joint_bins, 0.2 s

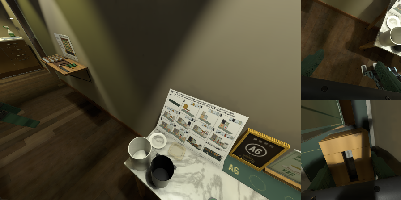R joints 92 77 -110 52 112 -59 -90, 357 -731 45, 0 0 -100, 86 -51 0, 74. L joints 145 99 -92 130 -78 94 -166, 343 421 393, 39 -15 -91, -35 -94 1, 110. Torso joints 461. Base. Camera 165 10 633, 78 9 -62, 12 -99 0

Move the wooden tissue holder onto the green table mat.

128 128 128 128 128 128 128 198 128 128 128 128 128 128 128 255 128 128 128 128
